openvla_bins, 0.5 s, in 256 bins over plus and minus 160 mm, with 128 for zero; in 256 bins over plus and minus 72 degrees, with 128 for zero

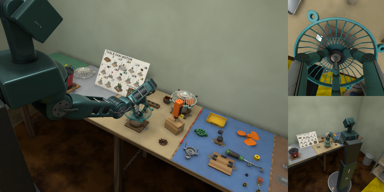R -39 104 1349, -7 83 56, 79 39 -47, 42, tips 0 -29 153, 25 15 152, -25 14 152. Base. Camera 1747, 7 -82 -56

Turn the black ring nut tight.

128 128 128 123 180 163 37 128 141 123 111 118 120 144 118 120 128 128 128
